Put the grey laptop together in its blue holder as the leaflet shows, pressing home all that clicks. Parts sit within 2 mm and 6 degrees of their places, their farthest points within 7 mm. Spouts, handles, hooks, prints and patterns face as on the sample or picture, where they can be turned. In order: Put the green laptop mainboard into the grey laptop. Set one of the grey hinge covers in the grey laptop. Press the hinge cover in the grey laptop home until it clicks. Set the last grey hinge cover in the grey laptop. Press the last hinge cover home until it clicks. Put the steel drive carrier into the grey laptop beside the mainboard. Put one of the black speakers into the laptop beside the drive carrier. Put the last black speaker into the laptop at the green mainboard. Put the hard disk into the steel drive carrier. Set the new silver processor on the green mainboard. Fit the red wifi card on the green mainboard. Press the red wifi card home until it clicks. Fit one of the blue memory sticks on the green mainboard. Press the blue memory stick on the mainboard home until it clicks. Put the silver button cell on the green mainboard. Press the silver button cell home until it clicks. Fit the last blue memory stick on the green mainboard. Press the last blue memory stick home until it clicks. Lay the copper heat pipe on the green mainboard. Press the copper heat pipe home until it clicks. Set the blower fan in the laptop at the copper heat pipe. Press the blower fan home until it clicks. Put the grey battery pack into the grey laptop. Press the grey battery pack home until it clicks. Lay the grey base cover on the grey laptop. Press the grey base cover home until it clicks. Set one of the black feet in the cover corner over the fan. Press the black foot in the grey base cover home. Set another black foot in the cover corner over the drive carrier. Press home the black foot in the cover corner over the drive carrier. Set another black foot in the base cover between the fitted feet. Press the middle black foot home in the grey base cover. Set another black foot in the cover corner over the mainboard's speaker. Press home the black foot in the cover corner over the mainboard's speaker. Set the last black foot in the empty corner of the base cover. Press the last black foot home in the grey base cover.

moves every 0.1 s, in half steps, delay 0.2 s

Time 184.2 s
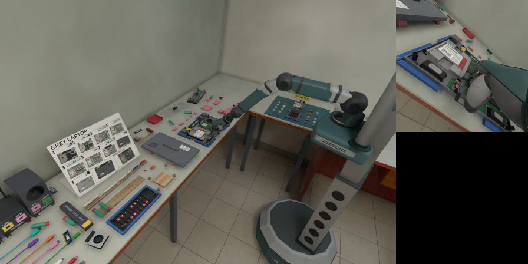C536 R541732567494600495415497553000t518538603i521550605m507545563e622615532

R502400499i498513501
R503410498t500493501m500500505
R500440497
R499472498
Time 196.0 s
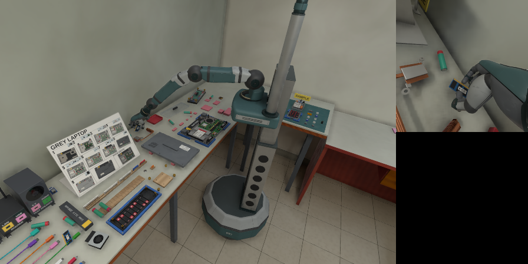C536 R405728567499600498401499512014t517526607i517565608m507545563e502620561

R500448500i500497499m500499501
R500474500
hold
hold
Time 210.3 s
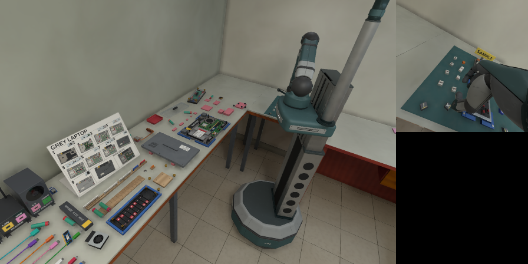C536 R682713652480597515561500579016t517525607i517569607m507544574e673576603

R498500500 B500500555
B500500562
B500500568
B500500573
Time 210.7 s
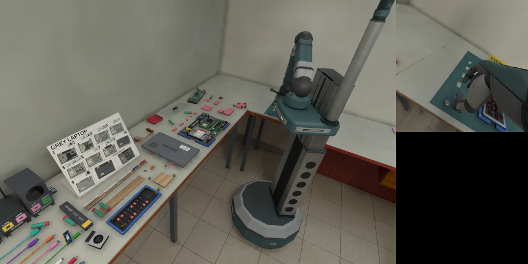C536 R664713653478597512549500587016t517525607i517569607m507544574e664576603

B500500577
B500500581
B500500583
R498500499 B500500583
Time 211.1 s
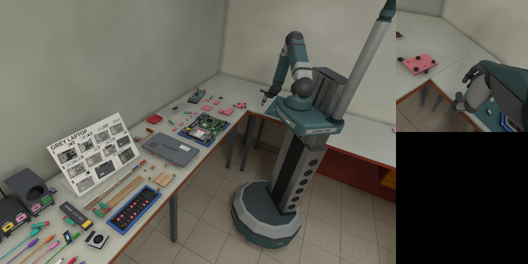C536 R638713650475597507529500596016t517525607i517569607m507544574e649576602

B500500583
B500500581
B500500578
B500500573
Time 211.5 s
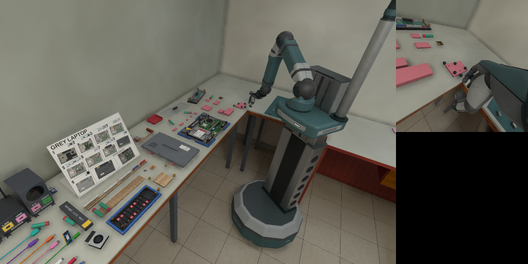C536 R610713640474597501504500600016t517525607i517569607m507544574e633576596

B500500568
B500500562
R500500500 B500500555
B500500547
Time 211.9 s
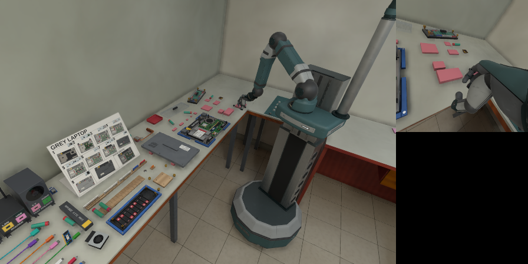C536 R589713626475597495483500599016t517525607i517569607m507544574e620576587

R501500502 B500500538
B500500529
B500500519
B500500509
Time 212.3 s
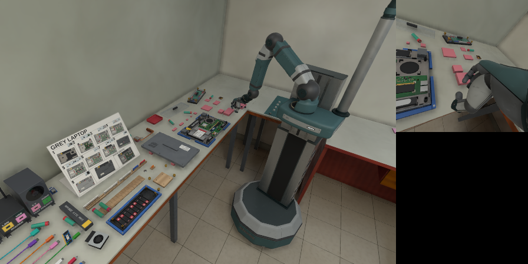C536 R577713616476597492470500595016t517525607i517569607m507544574e612576581

R501500502 B502500502
B506500499
B512500499
B518500498
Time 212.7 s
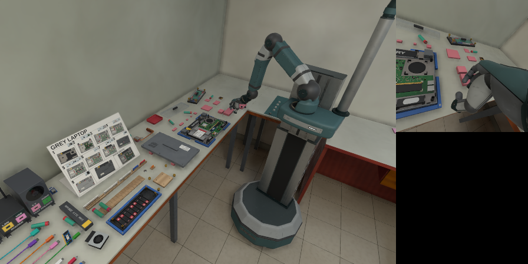C536 R575713614476597492468500595016t517525607i517569607m507544574e611576579

B524500498
B529500497
B535500497
B540500496
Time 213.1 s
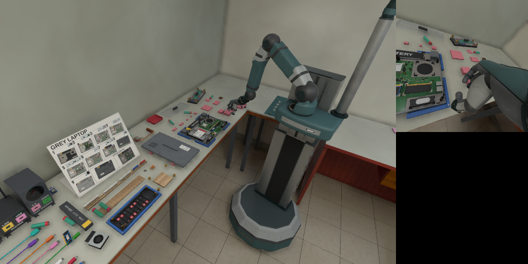C536 R570713608476597492468500595016t517525607i517569607m507544574e606576574

B545500496
B549500496
B554500496
B557500495
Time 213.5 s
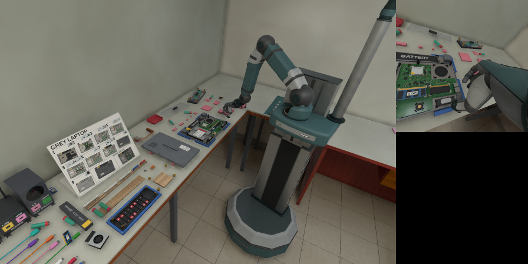C536 R559713596476597492469500595016t517525607i517569607m507544574e595576562

B561500495
B564499495
B568499495
B570500496
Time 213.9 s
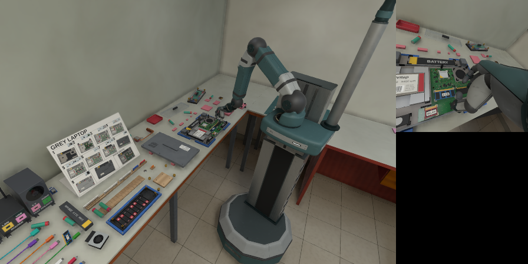C536 R543713579476597492470500596016t517525607i517569607m507544574e580576545

B572500496
B573499494
B575499493
B576500496
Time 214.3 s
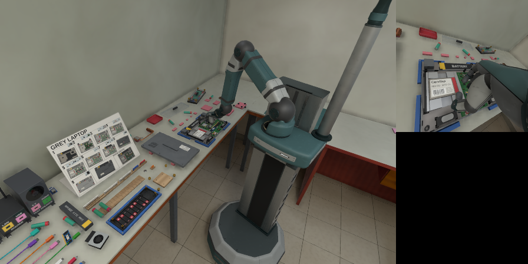C536 R523713558476597493472500596016t517525607i517569607m507544574e560576524

B576500496
B575500494
B575499493
B574499494
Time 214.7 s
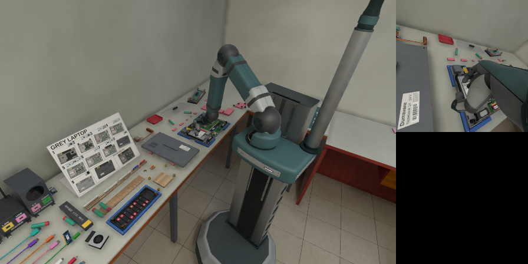C536 R502713537476597493473500596016t517525607i517569607m507544574e538576503

B572499495
B571500496
B568500496
B565500495
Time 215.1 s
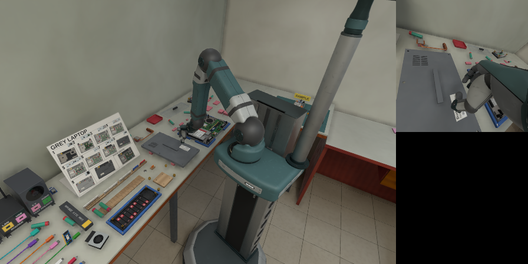C536 R481713517476597493475500597016t517525607i517569607m507544574e516576482

B561500495
B558500495
B554500495
B550500496
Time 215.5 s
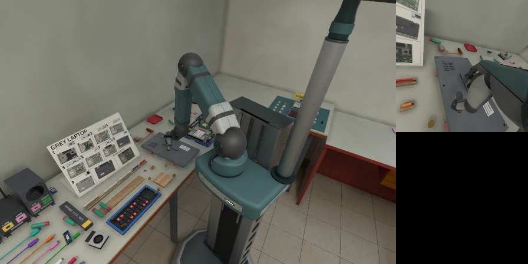C536 R462713499476597494476500597016t517525607i517569607m507544574e496576463

B545500497
B541500497
B535500497
B530500497
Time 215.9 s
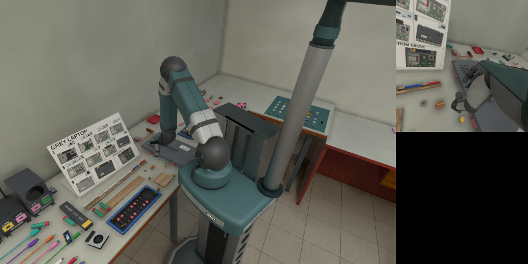C536 R448713486475597494478500597016t517525607i517569607m507544574e481576449

B524500498
B519500498
B513500499
B507500499
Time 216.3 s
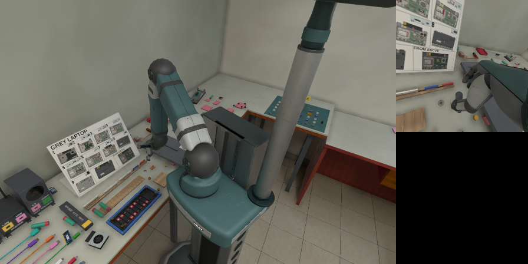C536 R439713478475597494478500598016t517525607i517569607m507544574e472576440

hold
hold
hold
hold
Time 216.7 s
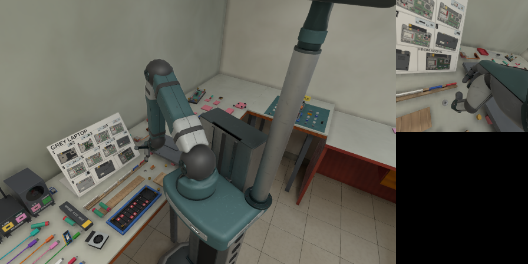C536 R438713477475597494479500598016t517525607i517569607m507544574e469576438

R517516489500502500500
R532532483501506502500
R527542486
R514542495
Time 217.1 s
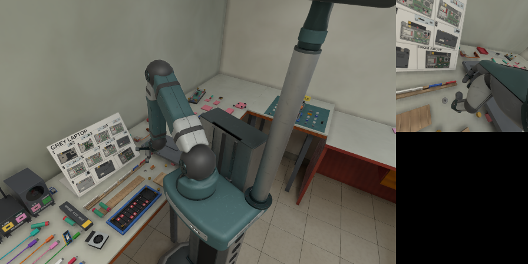C536 R440715476475597495480500598016t517525607i517569607m507544574e469577439

R504528499
hold
hold
R502500499
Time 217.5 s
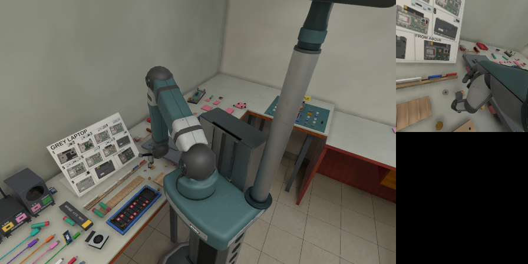C536 R442722475475597495481500598016t517525607i517569607m507544574e468584443

R499504498
R490520497
R481538495500496500500
R475548494500494500500
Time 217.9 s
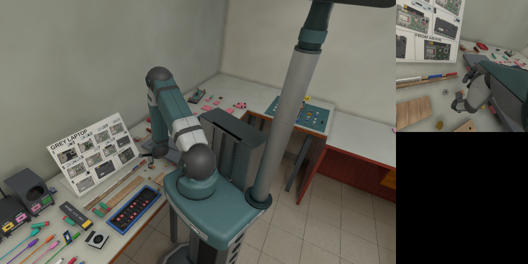C536 R442723474475597495481500598016t517525607i517569607m507544574e468584443

R475550494500494500500
R482540496500496500500
R490528497
R494524499
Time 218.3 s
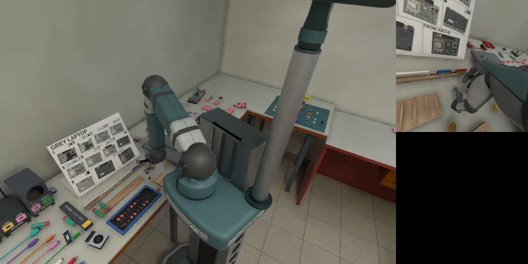C536 R437733473475597494477500597016t517525607i517569607m507544574e464593445

R497522500
R499514498
hold
hold
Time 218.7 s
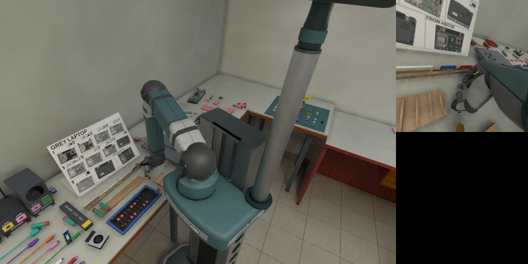C536 R436737473475597494477500597016t517525606i517569607m507544574e462599446

hold
Rt501504501i501495501
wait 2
Rt500503500i500495500
Ri500495500
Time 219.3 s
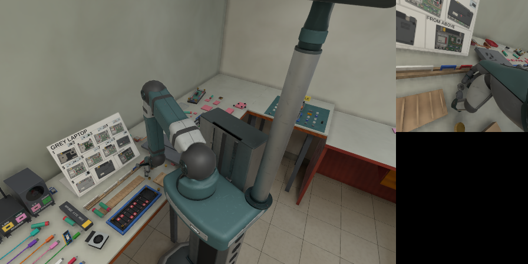C536 R436737473475597494477500597012t517527606i518565608m507544574e462599446

Rt499498500i500495500
Ri500495500
Ri500495500
Ri501495500
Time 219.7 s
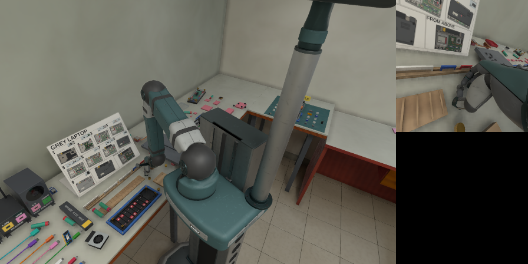C536 R436737473475597494477500597007t518529606i518560608m507544574e462599446

Rt500502500i500500499
Rt500505499i500499498m500500497
Ri500498498
Rt500504499i501495498m500500497
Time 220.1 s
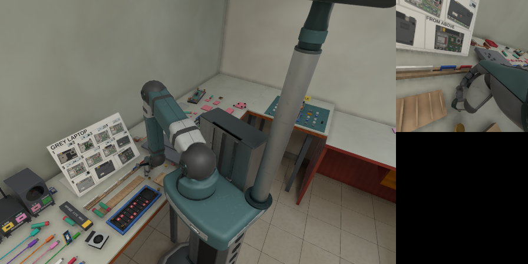C536 R436737473474597494477500597008t517527606i519557608m507544574e462599446

Rm500500497
Rm500500497
R500504500
Rm500500497
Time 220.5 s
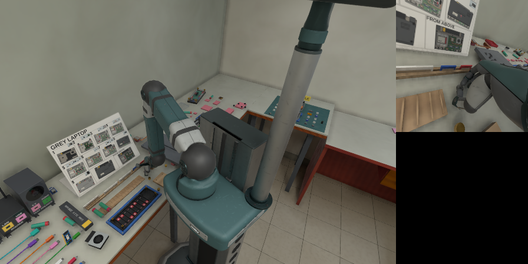C536 R436737473475597494477500597006t518530606i518559608m507544571e462599446

R500500500
R502494499m500500497
R500486500t499501499i501495498m500500497
R500476500t499500498i500496498m500501498
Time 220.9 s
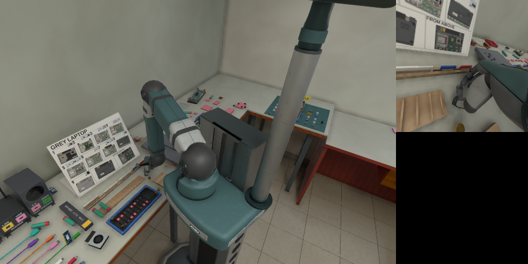C536 R436737473475597494477500597006t518530607i518559608m507544567e462599446

R500460500m500501500
R500440500t500500499m500500502
R500426500m500500503
R499422498
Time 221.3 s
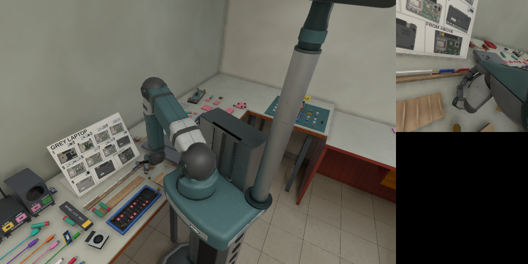C536 R436732473475597494477500597007t517529606i518559608m507544564e463594445

R499430498
R499448498
R500470500
R498488501
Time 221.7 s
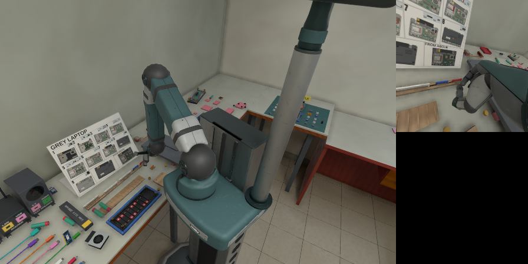C536 R436716473474597494477500597007t518529606i518558608m507544567e466579439

hold
hold
hold
hold
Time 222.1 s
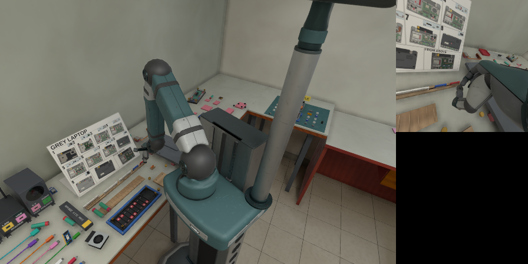C536 R436713473475597494477500597007t518529606i518558608m507544567e468576437

B500500499
B497500493
B491500481
R503500500 B483500467
R504500502500500500500 B476501454
B471501444
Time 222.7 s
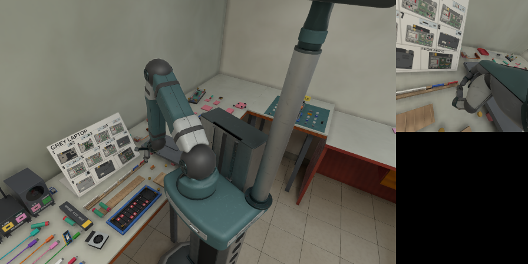C536 R439713476475597495479500598007t518529606i518558608m507544567e470576439

B467502436
R500500500 B464502429
B462503424
B461503423
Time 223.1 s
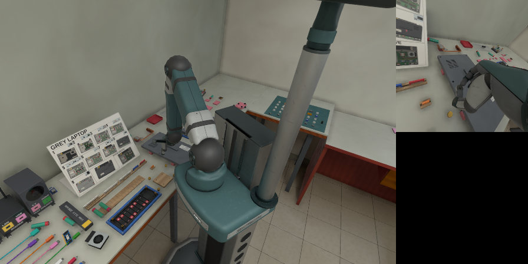C536 R464713494474597499494500600007t518529606i518558608m507544567e488576453

R500498500 B461503424
B463503429
B466502434
B470502443
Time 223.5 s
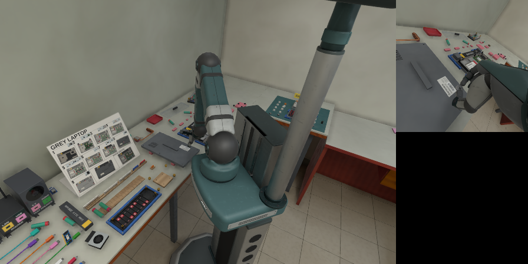C536 R503713513474597504517500599007t518529606i518558608m507544567e517576467

R499500497 B475502451
B481501463
R498500499 B488501478
B495501490
